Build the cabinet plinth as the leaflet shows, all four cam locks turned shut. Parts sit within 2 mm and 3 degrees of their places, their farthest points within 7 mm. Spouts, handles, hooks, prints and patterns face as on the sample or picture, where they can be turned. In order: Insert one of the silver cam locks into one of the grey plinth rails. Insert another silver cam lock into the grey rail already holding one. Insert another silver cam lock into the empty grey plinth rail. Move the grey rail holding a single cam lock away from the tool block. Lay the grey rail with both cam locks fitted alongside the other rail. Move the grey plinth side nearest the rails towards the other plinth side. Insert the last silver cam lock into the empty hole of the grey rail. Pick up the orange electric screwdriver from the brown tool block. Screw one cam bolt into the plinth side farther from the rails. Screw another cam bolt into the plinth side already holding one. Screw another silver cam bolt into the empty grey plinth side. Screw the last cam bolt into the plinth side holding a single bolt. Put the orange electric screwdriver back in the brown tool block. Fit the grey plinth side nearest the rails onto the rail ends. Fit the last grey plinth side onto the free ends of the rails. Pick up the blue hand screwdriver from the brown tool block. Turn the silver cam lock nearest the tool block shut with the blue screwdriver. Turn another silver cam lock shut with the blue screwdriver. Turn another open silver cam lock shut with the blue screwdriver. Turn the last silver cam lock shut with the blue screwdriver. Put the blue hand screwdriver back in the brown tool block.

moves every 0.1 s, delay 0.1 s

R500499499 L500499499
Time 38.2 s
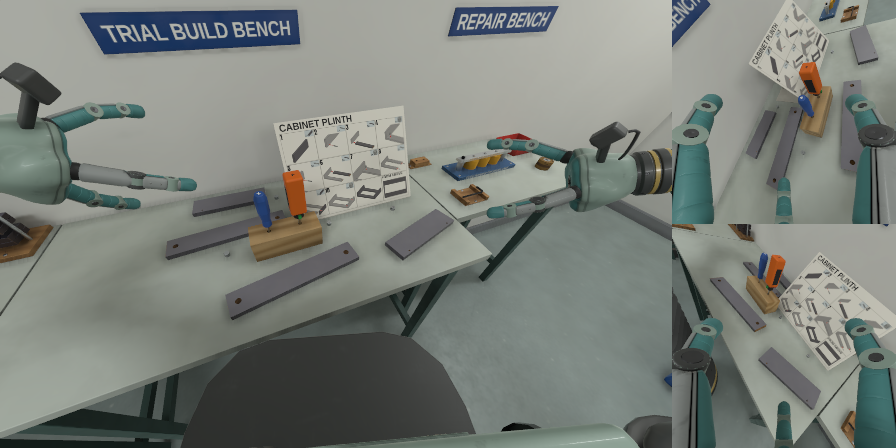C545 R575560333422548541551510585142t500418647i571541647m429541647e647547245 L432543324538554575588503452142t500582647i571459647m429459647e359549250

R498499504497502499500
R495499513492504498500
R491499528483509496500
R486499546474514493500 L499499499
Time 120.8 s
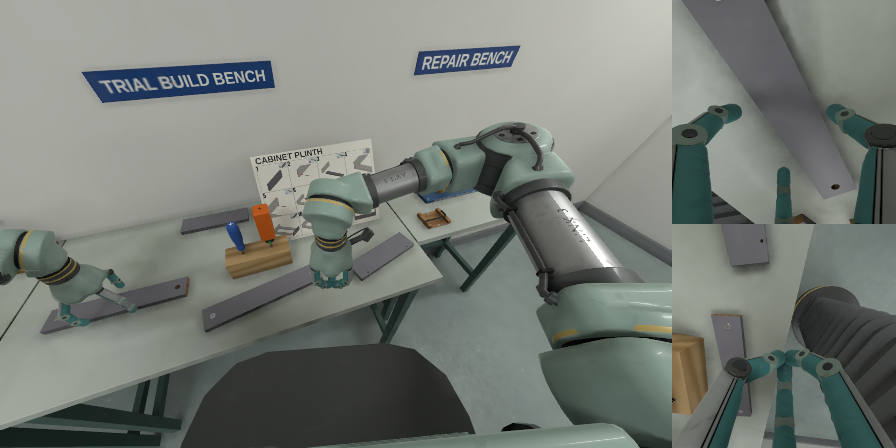C545 R500617319500600501501501400000t500493646i506505647m493505647e568542328 L352643317500600500468500595106t500561647i553469647m448469647e360562250

hold
hold
hold
hold
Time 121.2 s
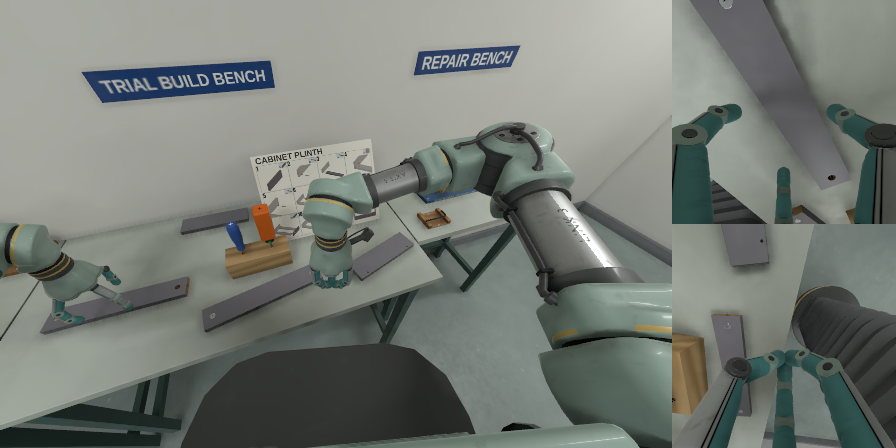C545 R500617319500600500501500400000t500493646i506505647m493505647e568542328 L352640317500600500468500595106t500561647i553469647m448469647e360561249

Ri495497497 B499497500
B496488501
B491475502
B487462503
B483451504
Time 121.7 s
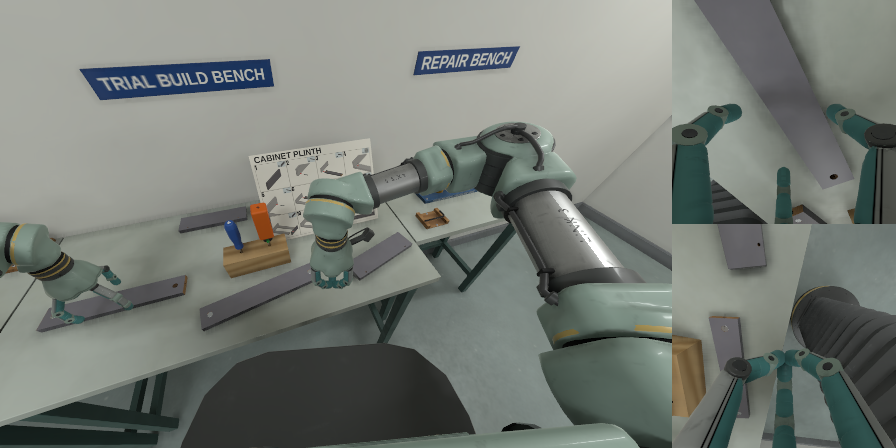C545 R501617319501600500501500400000t500493646i507504647m493505647e572542327 L353641317500600500468500595106t500561647i553469647m448469647e363561248

B481444505
B480440505
B480439504
L498502500 B480442504
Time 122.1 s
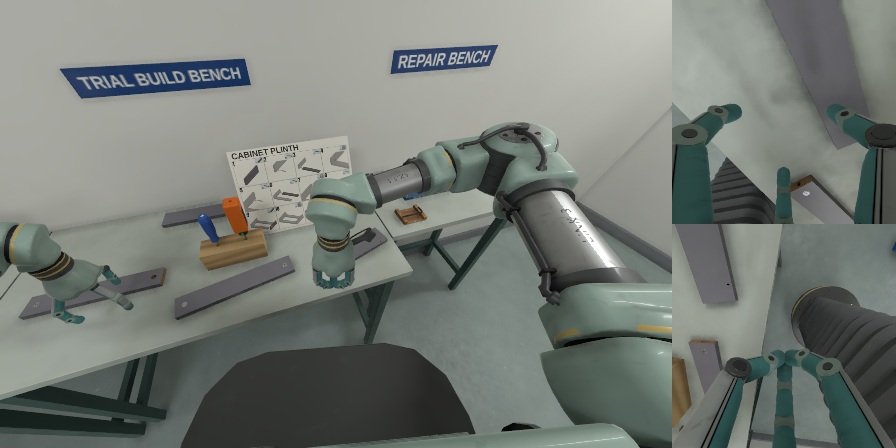C545 R500616319500600501501501400000t500493646i507504647m494505647e571542328 L352639317499600500468499595106t500561647i553469647m448469647e363561249

B482448504
B485457504
B489468503
B494481501
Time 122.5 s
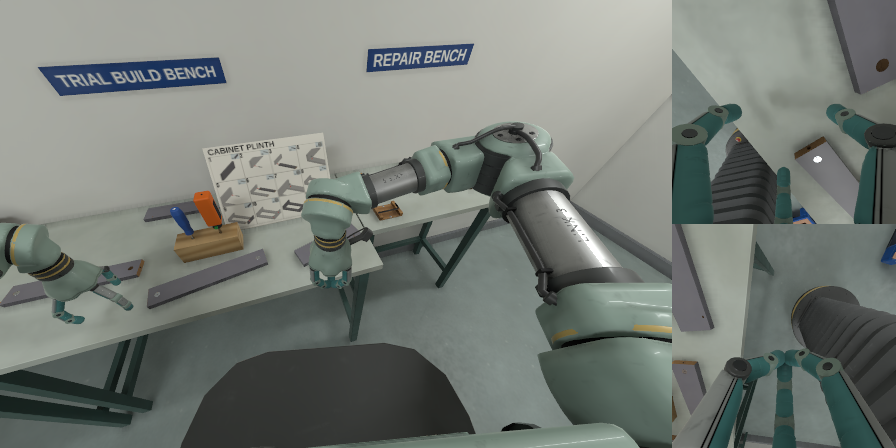C545 R499617319500600501501501400000t500493646i507504647m494505647e566543329 L351640317500600500468500595106t500561647i553469647m448469647e359561250

hold
hold
hold
hold
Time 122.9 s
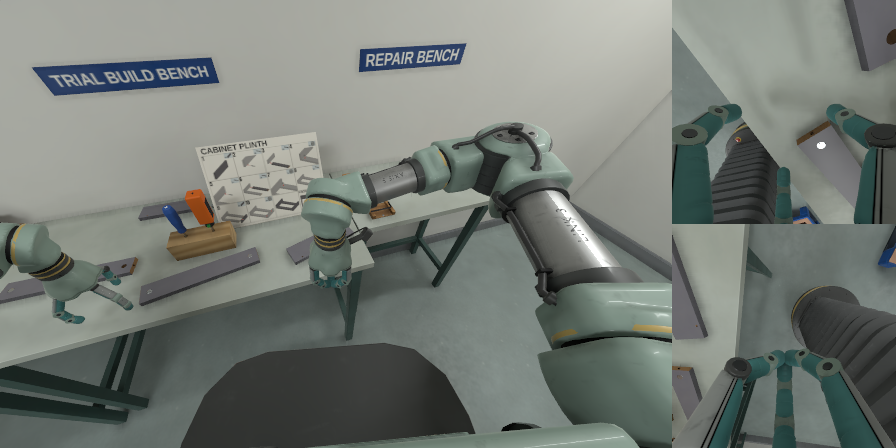C545 R499617320500600500501500400000t500493646i507504647m494505647e567543328 L351640317500600500468500595106t500561647i553469647m448469647e360561250

hold
hold
hold
hold
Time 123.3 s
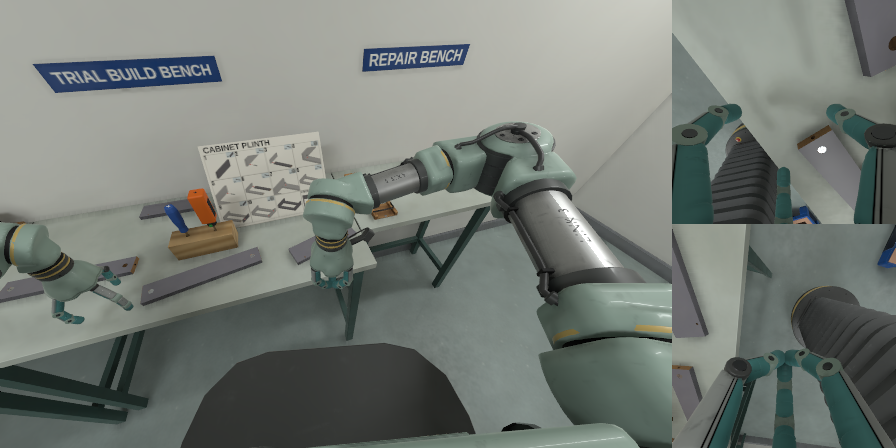C545 R500616319500600501501501400000t500493646i507504647m494505647e569542328 L352640317500600500468500595106t500561647i553469647m448469647e360561249

hold
hold
hold
hold
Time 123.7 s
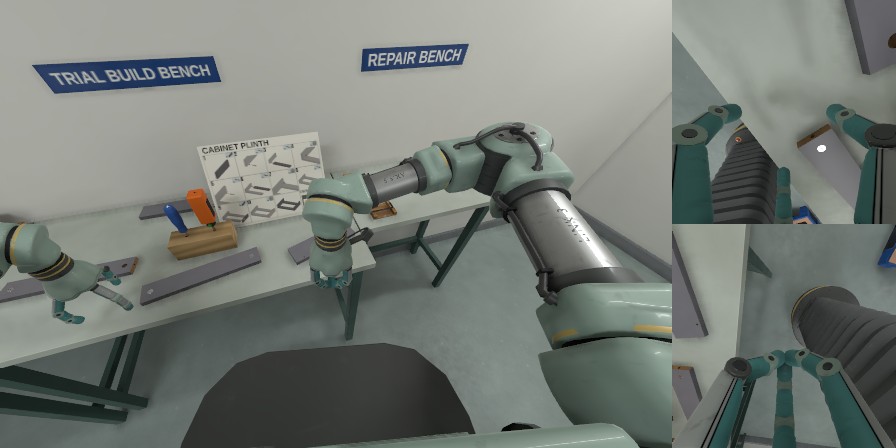C545 R500617319500600500501500400000t500493646i507504647m494505647e568542328 L352640317500600500468500595106t500561647i553469647m448469647e360561249

hold
L509497505504500502500t500502500i502499500m498499500
L516498512508499504500
L529499524514498508500
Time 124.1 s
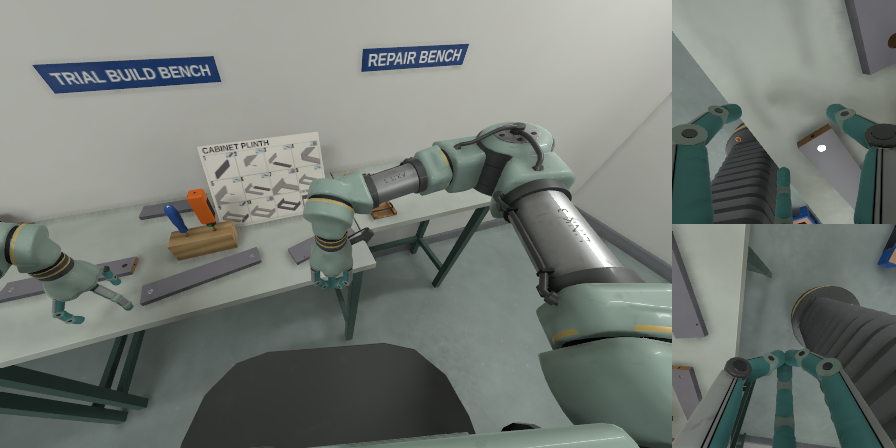C545 R500617319500600501501501400000t500493646i507504647m494505647e568542328 L353640318499600502468498595107t500562647i553469647m447469647e360561249

L542498533519497510500
L555496541521496510500
L565494543520495508500
L573492540511494503500
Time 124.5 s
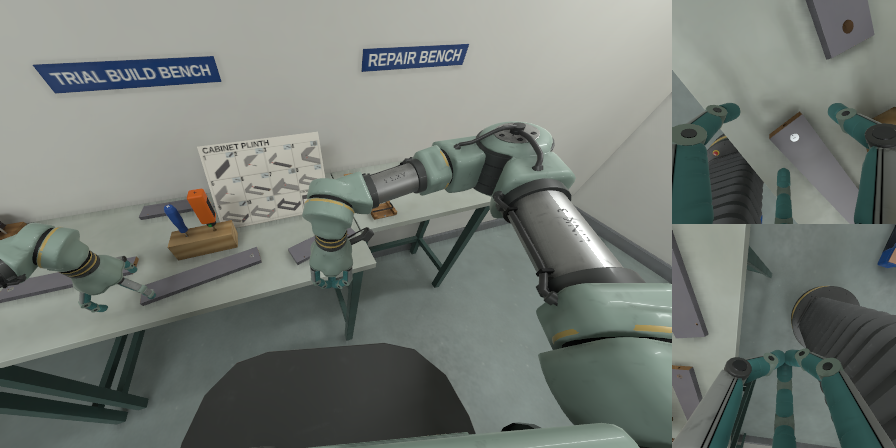C545 R500617319500600501501501400000t500493646i507504647m494505647e568542328 L363640327489598518467480592109t500563647i554469647m446468647e360562249

L576492535501494498500
L574492528489494492500
L567494521480494488500
L554495513479496488500
